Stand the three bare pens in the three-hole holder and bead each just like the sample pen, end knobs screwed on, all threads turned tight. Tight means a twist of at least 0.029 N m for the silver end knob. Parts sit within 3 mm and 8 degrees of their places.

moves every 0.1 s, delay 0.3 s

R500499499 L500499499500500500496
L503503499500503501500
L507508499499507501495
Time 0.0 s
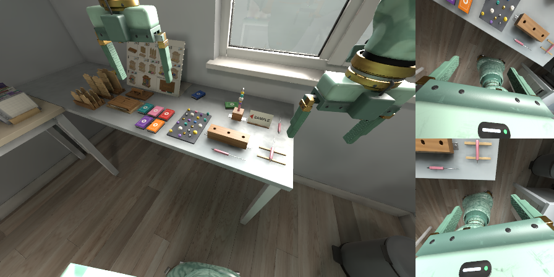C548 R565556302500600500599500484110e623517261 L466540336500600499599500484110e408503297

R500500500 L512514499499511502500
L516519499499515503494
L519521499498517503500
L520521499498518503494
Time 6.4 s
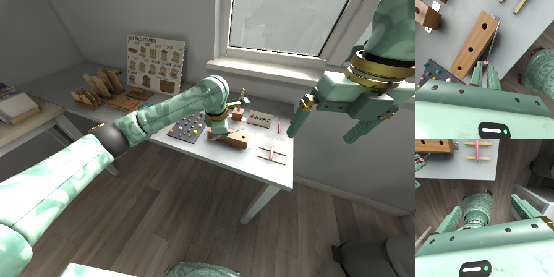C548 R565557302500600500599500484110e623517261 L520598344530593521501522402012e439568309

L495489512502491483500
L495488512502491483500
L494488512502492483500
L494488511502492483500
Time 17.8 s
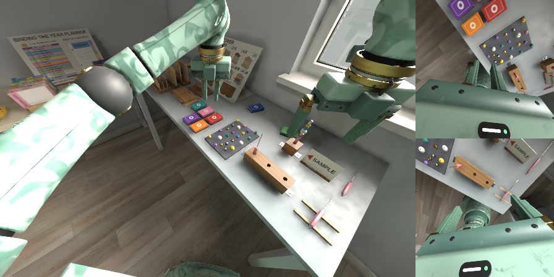C548 R565556302500600500599500484110e623517261 L507568358500600500599500484027e454535314

R510518488492509505500
R512522485490511506490
R513524485489512507500
R513523485489512507491
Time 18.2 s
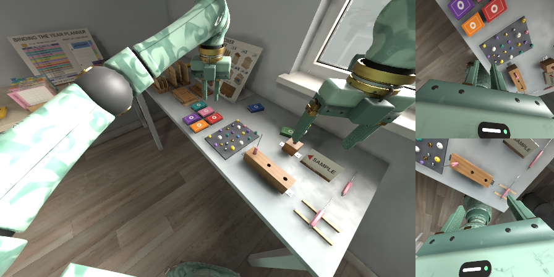C548 R567561299495600493597503476095e626521259 L507568358500600500599500484027e454535314

R512523485489512506500
R512523485489512506490
R512523485489512506500
R513523486489512507491
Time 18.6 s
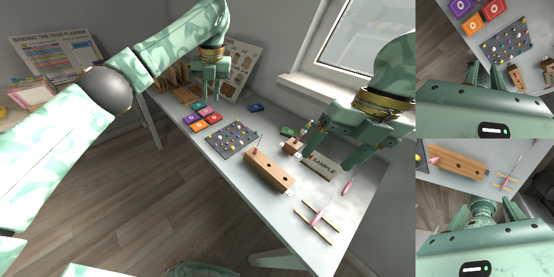C548 R573572293482596479590507458076e632530251 L507568358500600500599500484027e454535314

R513523486489512507500
R513522486490512506490
R512522486490512506500
R512522487490512506491
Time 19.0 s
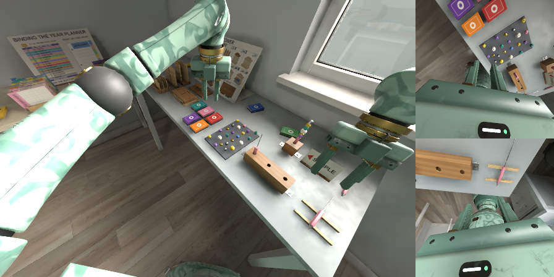C548 R578582287468589468580508441057e636536243 L507568358500600500599500484027e454535314

R512522487489512506500
R512523487489512506493
R511526488491511506500
R510528490492509505500
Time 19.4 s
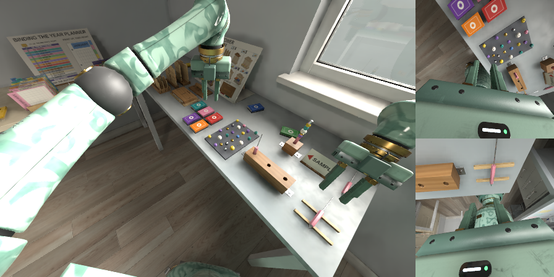C548 R584592281453580462568505426038e638541235 L507568358500600500599500484027e454535314

R506524493495506503500
R502517497
R501509499
R500503499500500500500
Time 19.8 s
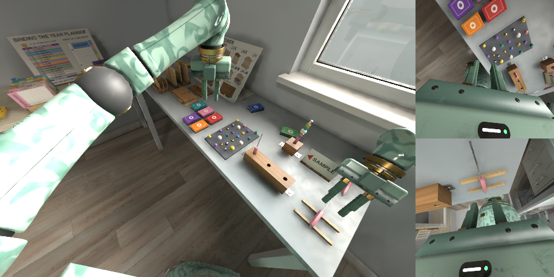C548 R588603277442571460557500418031e638545231 L507568358500600500599500484027e454535314

hold
hold
hold
hold
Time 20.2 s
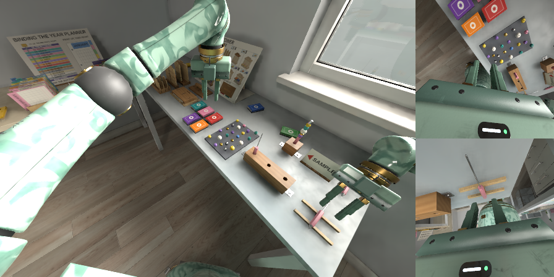C548 R588606277441571460556500417031e638545231 L507568358500600500599500484027e454535314

R500498500
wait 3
R500509500500500500494
R500519501500500500490
R500520501
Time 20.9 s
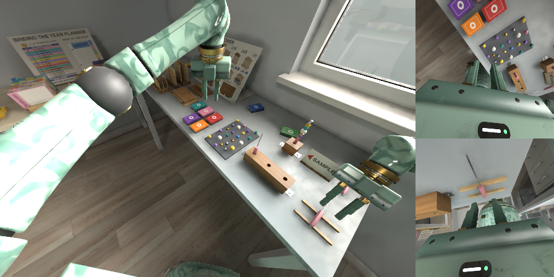C548 R588606277442571460556500417031e638545231 L507568358500600500599500484027e454535314

R500515500
R500508499
hold
R500500500
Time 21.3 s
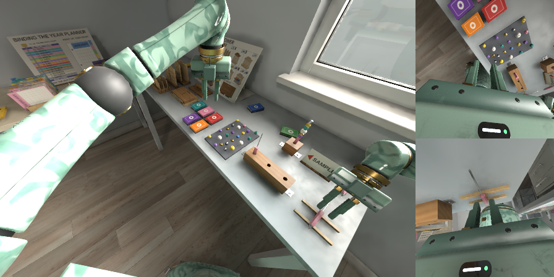C548 R588612277441570460556500417021e638547233 L507568358500600500599500484027e454535314

R500500500500500500486
hold
hold
hold
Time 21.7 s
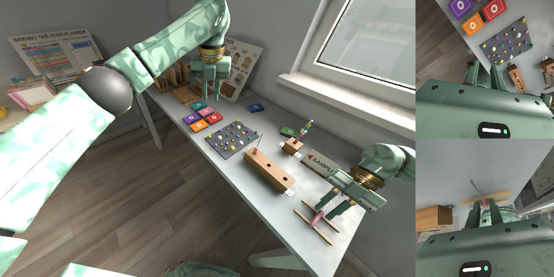C548 R588614277441571460556500417021e638548234 L507568358500600500599500484027e454535314

R500498499501499499500
R500490500504498497504
R500482502507498494500
R498477504510497492500
R495476507512495490500
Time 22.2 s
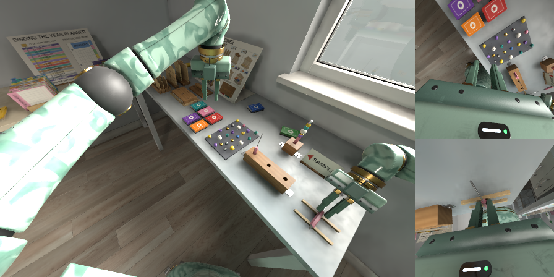C548 R588612277443573461558501418012e638547233 L507568358500600500599500484027e454535314

R492478510514495489500
R490482512514495489500
R488486514514495489500
R486488516514495489500
